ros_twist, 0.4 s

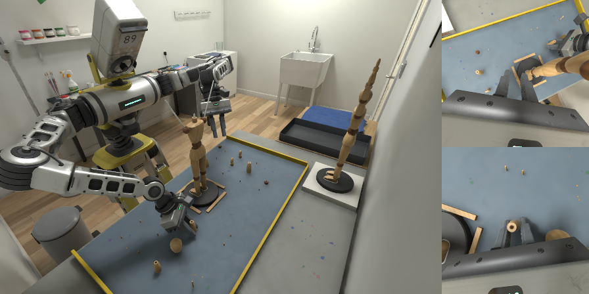R 530 -153 26, 43 25 -87, 50 -87 0, 20. L 457 105 243, 41 -29 -87, -57 -82 1, 23. Base. Camera 867 -454 643, -49 68 -55, 82 58 -2

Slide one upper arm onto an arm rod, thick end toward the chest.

right_twist: {linear: {x: 0.000, y: 0.000, z: 0.023}, angular: {x: 0.00, y: 0.00, z: 0.00}}
right_gripper: {position: 0.000}
left_twist: {linear: {x: 0.000, y: 0.000, z: 0.000}, angular: {x: 0.00, y: 0.00, z: 0.00}}
left_gripper: {position: 0.023}
cmd_vel: {linear: {x: 0.000, y: 0.000}, angular: {z: 0.000}}
